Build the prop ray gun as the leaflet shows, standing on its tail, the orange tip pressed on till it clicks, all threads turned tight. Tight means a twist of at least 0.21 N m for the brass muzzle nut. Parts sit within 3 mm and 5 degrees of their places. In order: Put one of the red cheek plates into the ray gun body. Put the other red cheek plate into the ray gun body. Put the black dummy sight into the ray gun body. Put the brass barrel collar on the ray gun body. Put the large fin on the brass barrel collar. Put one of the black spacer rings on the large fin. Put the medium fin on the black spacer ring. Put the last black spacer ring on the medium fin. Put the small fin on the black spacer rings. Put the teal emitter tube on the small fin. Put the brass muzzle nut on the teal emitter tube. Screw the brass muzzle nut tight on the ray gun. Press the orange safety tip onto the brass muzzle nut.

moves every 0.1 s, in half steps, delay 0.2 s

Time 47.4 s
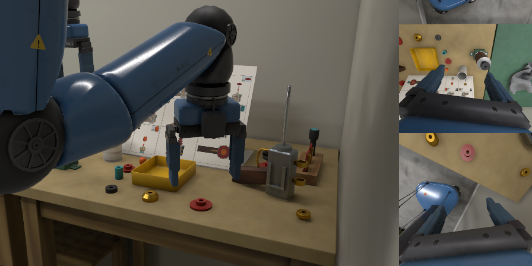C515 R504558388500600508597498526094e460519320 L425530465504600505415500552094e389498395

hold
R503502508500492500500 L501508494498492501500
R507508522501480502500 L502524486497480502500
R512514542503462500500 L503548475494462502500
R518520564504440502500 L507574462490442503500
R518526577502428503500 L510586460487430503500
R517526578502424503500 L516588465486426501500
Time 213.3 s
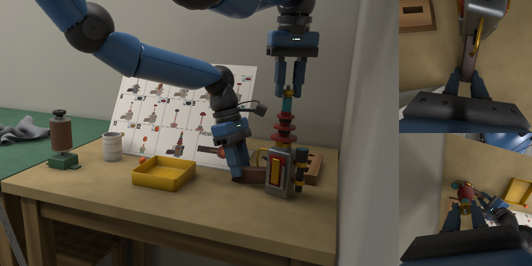C515 R548531439500600500400500506027e499479376 L528582455527594479437500423028e446498435

R498498499500602500500
R498498499500602500500
R498498499500602500500
R498496499500602500500
R498496499500602500500
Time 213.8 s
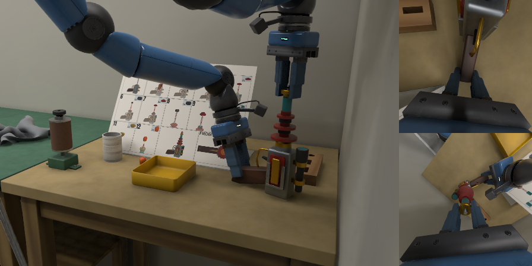C515 R548531439500600500449500586027e499479376 L528582455527594479436501423028e446498435

R498496499500604500500
R497496501500602500500
R497496501500602500500
R497496501500602500500
R498496499500602500500
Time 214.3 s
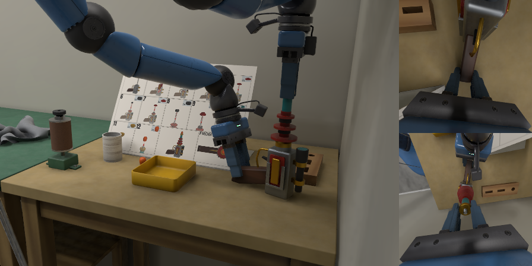C515 R548531439500600500543500590027e499479376 L528582455527594478436500423028e446498435

R498496499500602500500
R498496499500602500500
R497496501500602500500
R497496501500598500500
R498496499500576500500
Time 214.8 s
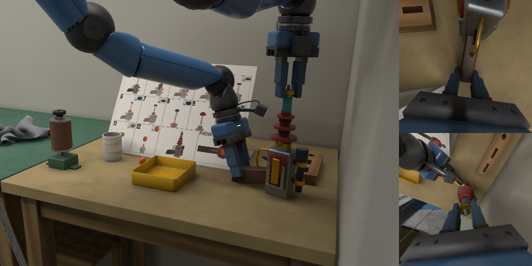C515 R548531439500600500599500516027e499479376 L528582455527594478437500423028e446498435

R498496499500548500500
R498496499500524500500
hold
hold
R498496499500500500510
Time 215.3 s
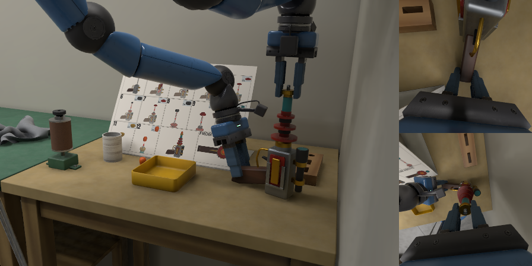C515 R548531439500600500590500457027e499479376 L528582455527594478437500423028e446498435

hold
hold
hold
R498500499500496500500
R500502500500484500500
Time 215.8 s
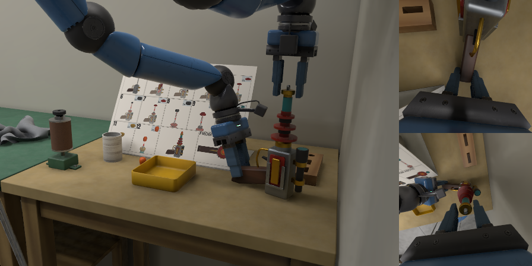C515 R548531439500600500590500456037e499479376 L528582455527594479437500423028e446498435

R500502500500466500500
R500500500500436500500
R498500499500410500500
R498500499500400500500
R498500499500398500500
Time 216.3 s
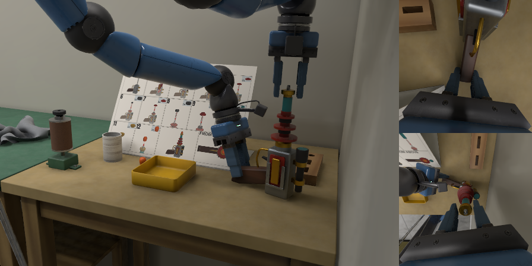C515 R548531439500600500600500492037e499479376 L528582455527594478437500423028e446498435

R500498500500398500500
R501498498500398500500
R499500497500398500500
R498500499500398500500
R498498499500398500500
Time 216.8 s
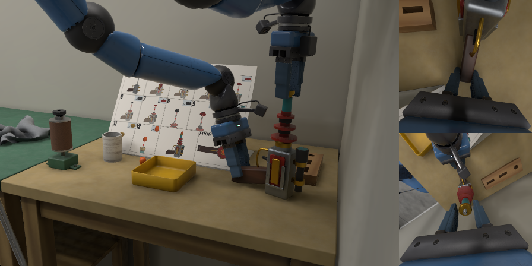C515 R548531439500600500562500578037e499479376 L528582455527594478437500423028e446498435

R500498500500398500500
R500500500500398500500
R498500499500398500500
R498498499500398500500
R498498499500398500500
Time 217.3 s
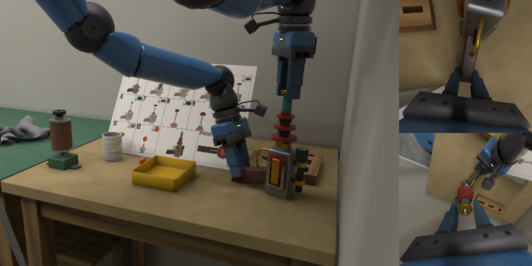C515 R548531439500600500470500595037e499479376 L528582455527594478437500423028e446498435

R500498500500398500500
R500500500500398500500
R500500500500398500500
R498498499500398500500
R498498499500398500500
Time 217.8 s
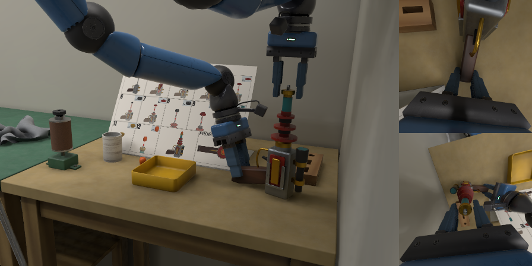C515 R548531439500600500404500529037e499479376 L528582455527594478437500423028e446498435

R498500499500398500500
R498500499500398500500
R500498500500398500500
R501498498500398500500
R501498498501398498500
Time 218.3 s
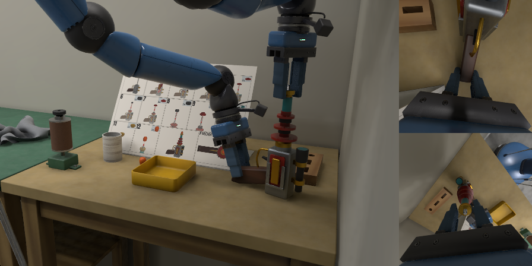C515 R548531439500600500423500437037e499479376 L528582455527594478437500423028e446498435

R498498499501398498500
R498500499500398500500
R498500499500398500500
R500498500500402500500
R498498499500426500500
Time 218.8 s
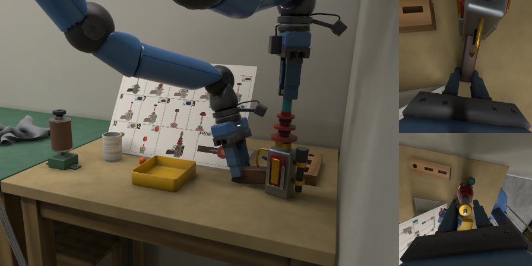C515 R548531439500600500509500400037e499479376 L528582455527594479437500423028e446498435

R498498499500452500500
R498500499500476500500
R500500500
hold
hold
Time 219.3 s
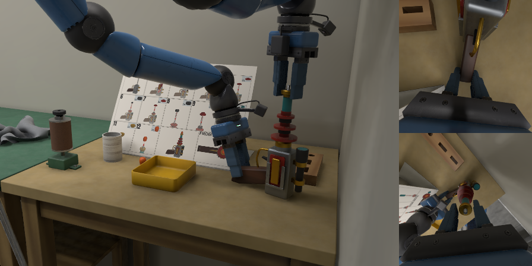C515 R548531439500600500556500417037e499479376 L528582455527594478437500423028e446498435

hold
hold
R500500500
R500502500
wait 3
R498498499500500500463
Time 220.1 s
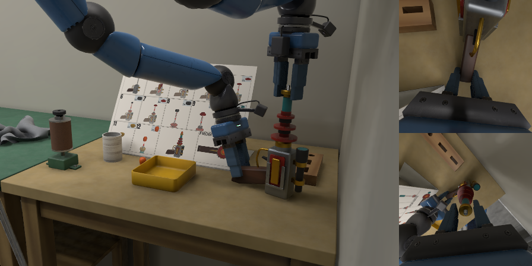C515 R548531439500600500556500417037e499479376 L528582455527594478437500423028e446498435

hold
hold
hold
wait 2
R500500500500508500500
R500500500500524500500
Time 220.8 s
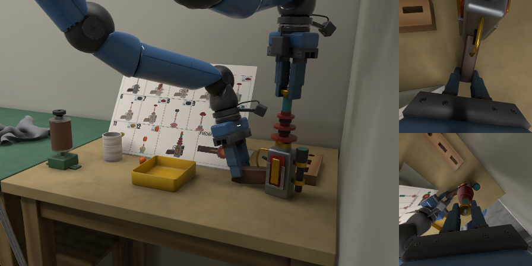C515 R548531439500600500556500417027e499479376 L528582455527594479437500423028e446498435

R500500500500550500500
R500500500500578500500
R500500500500596500500
R498500499500602500500
R498500499500602500500
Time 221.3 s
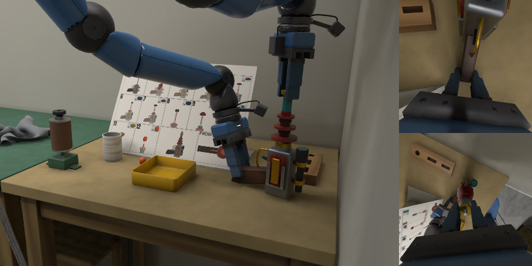C515 R548531439500600500513500401027e499479377 L528582455527594478437500423028e446498435

R500498500500602500500
R500498500500602500500
R500498500500602500500
R500498500500602500500
R498498499500602500500
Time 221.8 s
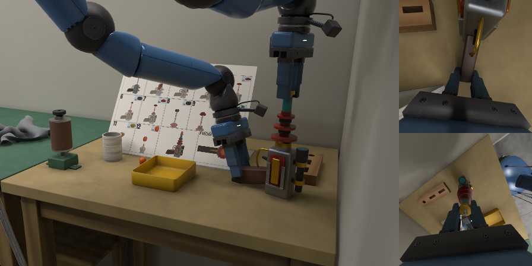C515 R548531439500600500425500434027e499479376 L528582455527594478437500423028e446498435

R498498499500602500500
R500498500500602500500
R500498500500602500500
R500498500500602500500
R498498499500602500500
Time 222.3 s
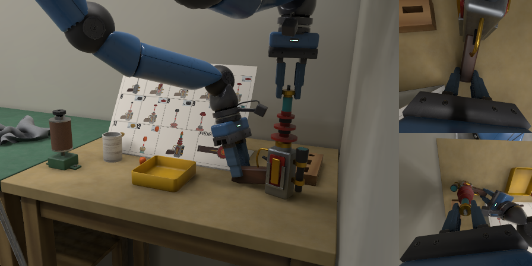C515 R548531439500600500403500525027e499479376 L528582455526594478437500423028e446498435

R498498499500602500500
R498498499500602500500
R500498500500602500500
R500498500500602500500
R500498500500604500500
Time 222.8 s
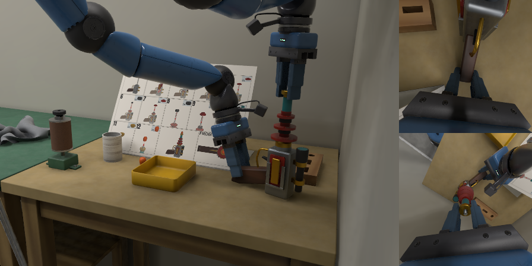C515 R548532439500600500466500594027e499479376 L528582455526594478437500423028e446498435

R498498499500604500500
R498498499500602500500
R498498499500602500500
R498498499500602500500
R498498499500602500500
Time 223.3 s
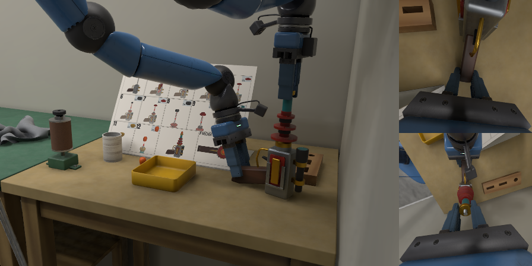C515 R548532439500600500559500580027e499479376 L528582455526594478437500423028e446498435

R500498500500602500500
R500498500500602500500
R498498499500602500500
R498498499500588500500
R498498499500562500500
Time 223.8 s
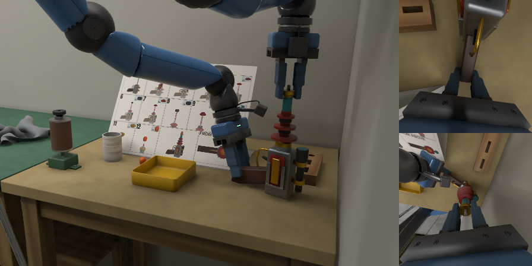C515 R548532439500600500600500496027e499479377 L528582455526594478437500423028e446498435

R500498500500536500500
hold
hold
hold
R498498499500500500510
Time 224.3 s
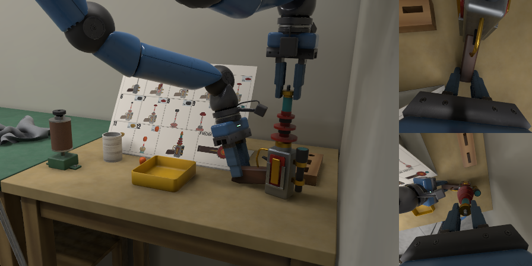C515 R548532439500600500590500457027e499479377 L528582455527594478437500423028e446498435

hold
hold
hold
R498498499500492500500
R498500499500476500500
R501500498500450500500
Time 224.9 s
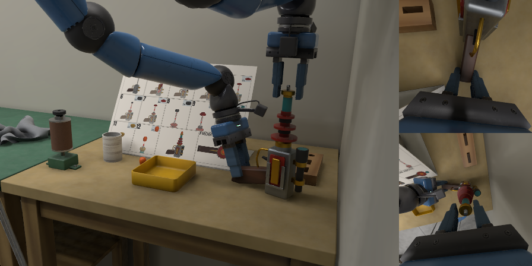C515 R548531439500600500590500457037e499479377 L528582455527594479437500423028e446498435

R501500498500422500500
R500498500500404500500
R498500499500398500500
R498500499500398500500
R498500499500398500500
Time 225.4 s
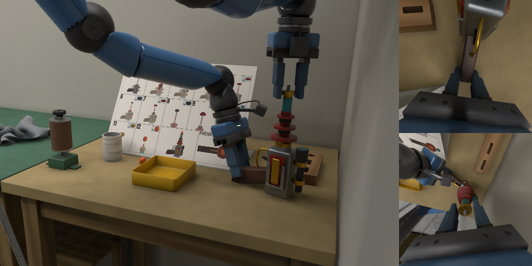C515 R548532439500600500598500521037e499479377 L528582455527594479437500423028e446498435

R498498499500398500500
R498498499500398500500
R500498500500398500500
R500500500500398500500
R500500500500398500500
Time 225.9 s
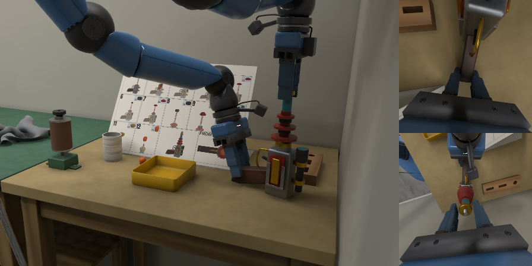C515 R548532439500600500537500593037e499479376 L528582455527594479437500423028e446498435

R498500499500400500500
R498498499500400500500
R499498497500398500500
R501498498500398500500
R500500500500398500500
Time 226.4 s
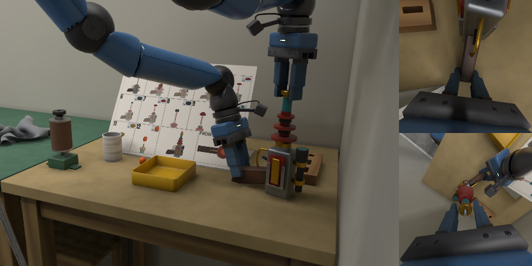C515 R548532439500600500445500583037e499479376 L528582455527594479437500423028e446498435

R498498499498398499500
R498498499498398499500
R498500499500398500500
R500500500500398500500
R500498500500412500500
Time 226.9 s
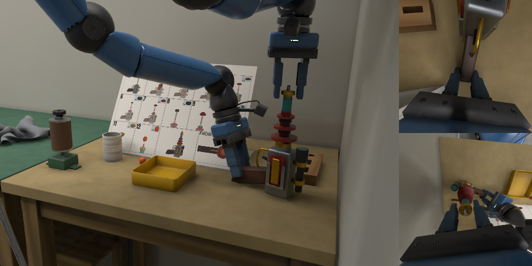C515 R548532439500600500400500501037e499479376 L528582455527594479437500423028e446498435

R500498500500438500500
R498500499500466500500
R498500499500486500500
R498498499
hold
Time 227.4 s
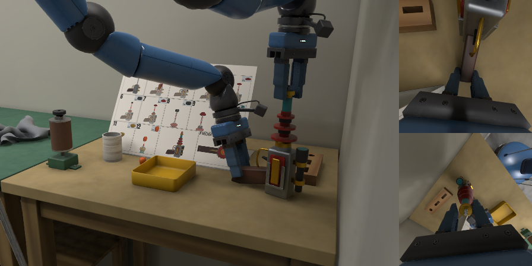C515 R548532439500600500417500444037e499479376 L528582455527594479437500423028e446498435

hold
R500500500500500500463
hold
hold
hold
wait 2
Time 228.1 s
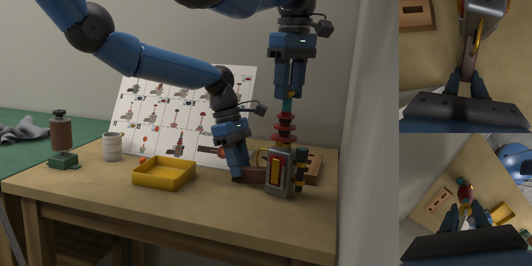C515 R548532439500600500418500443028e499479376 L528582455527594478437500423028e446498435

R498498499500510500500
R498498499500526500500
R500498500500550500500
R500498500500578500500
R498498499500594500500
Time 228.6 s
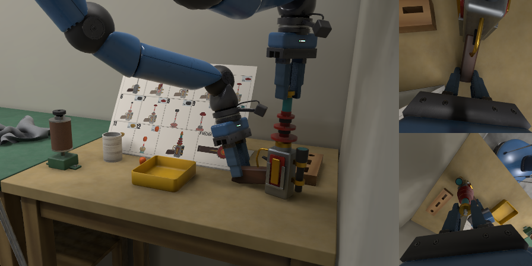C515 R548532439500600500413500451027e499479376 L528582455527594479437500423028e446498435

R498498499500600500500
R498498499500600500500
R500498500500600500500
R500498500500602500500
R498498499500602500500
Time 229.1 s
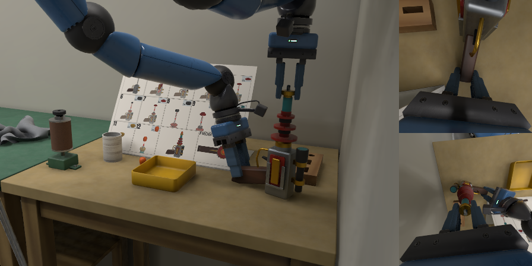C515 R548532439500600500406500534027e499479376 L528582455527594479437500423028e446498435

R498498499500602500500
R498498499500600500500
R498498499500600500500
R498498499500602500500
R500498500500602500500
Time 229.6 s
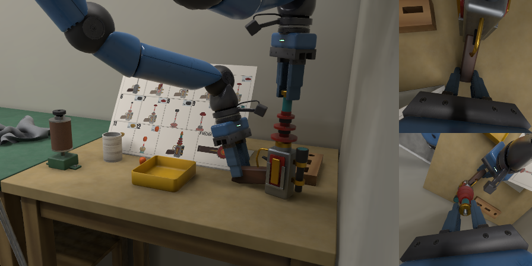C515 R548532439500600500475500597027e499479376 L528582455527594478437500423028e446498435

R500498500500602500500
R498498499500602500500
R498498499500602500500
R498498499500604500500
R500498500501604498500
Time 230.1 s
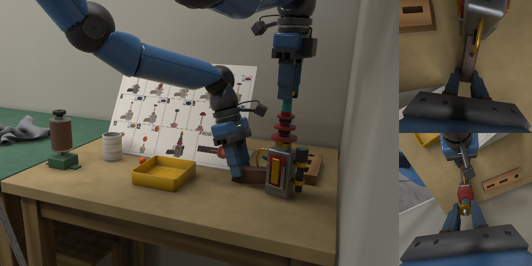C515 R548532439500600500564500577027e499479376 L528582455526594478436500423028e446498435

R500498500501590498500
R500498500500564500500
R501498498500540500500
R499498497
hold
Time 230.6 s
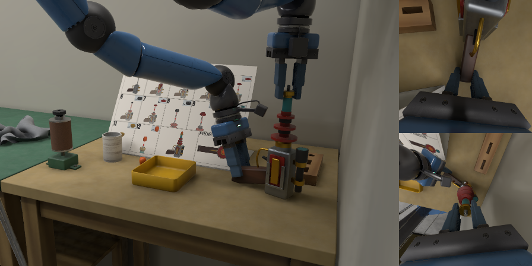C515 R548532440500600500600500505027e499479376 L528582455526594478436500423028e446498435

hold
hold
R500498500500516500500
R500500500500532500500
R500500500500536500500
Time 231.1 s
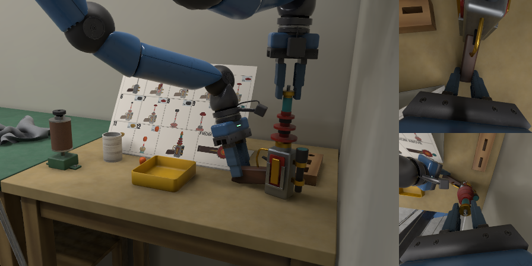C515 R548532439500600500600500497027e499479376 L528582455526594478436500423028e446498435

R498500499500534500500
R498500499500520500500
hold
R501500498500504500500
hold
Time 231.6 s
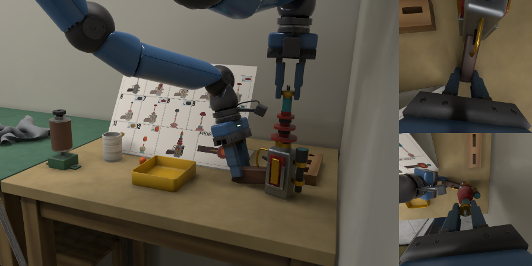C515 R548532439500600500596500473026e499479376 L528582455527594478436500423028e446498435

R501500498500504500520 L500498500500498500517
hold
hold
R498500499
hold
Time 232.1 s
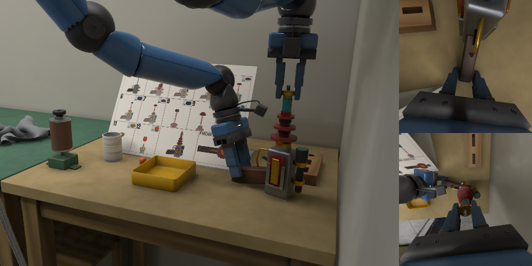C515 R548532439500600500596500472035e499479376 L528582455526594479436500423042e446498435

hold
R500496500 L498496499
R500482500 L493484503
R500464500500498500500 L490470508
R500452493500488500500 L481450511
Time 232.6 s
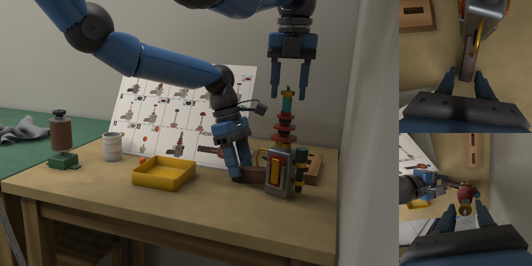C515 R548531439500600500596500471046e499479376 L528581455527594479437500423045e446498435

R500454486501472498500 L470438517500498500500
R500488474501450498500 L443456523500488500500
R502524463501432498500 L418480528500480500500
R503540459501426498500 L406496532500476500500
R502540461502424501500 L404502535500474500500
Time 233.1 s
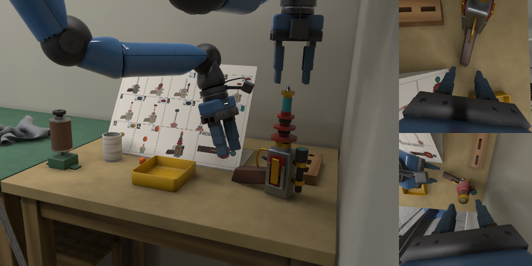C515 R548524435501600501600499499046e499481375 L518570460528594481442501419045e435505432

R499540461502422501500 L402508537501472503500
R499540461502424501500 L404510538501472503500
R499538461502424501500 L404508538501470503500
R499536461502424501500 L404506538501468503500
R493536462503422502500 L404504538501466503500
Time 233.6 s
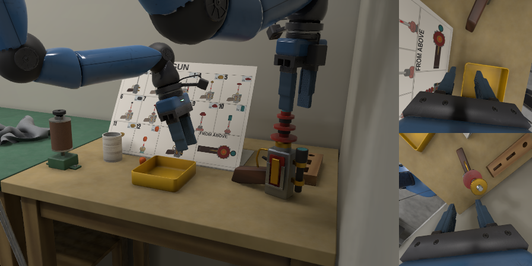C515 R549535424499600503575499566046e496490365 L492570470532594489464501407045e415512425

R492536461502422504500 L405504537499466502500
R492536461500424504500 L411510535499466502500
R490534463500424504500 L420516532500470504500
R489534462498424503500 L449524520501480503500
R488532464497424505500 L479530510
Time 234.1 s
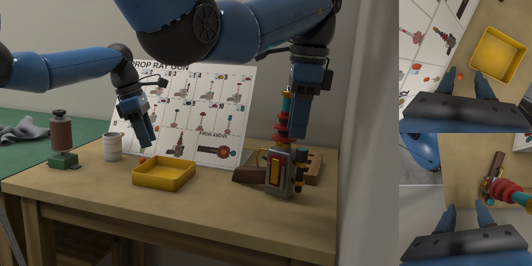C515 R547545414494600502511499599046e494496358 L466572480532595498495500400045e402515416

R485532464497424505500 L493522503
R483530463495422504500 L499506502499498502500
R482528462495422504500
R479526465493424503500
R476524468492424502500
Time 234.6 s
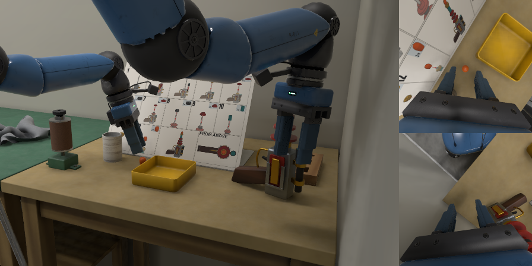C515 R543554404491599493441500581046e490500353 L462577482531595500502499400045e401515415

R473522468490424501500
R473520468488424500500
R469518471488424497500
R465514473489424495500
R464512475489424495500
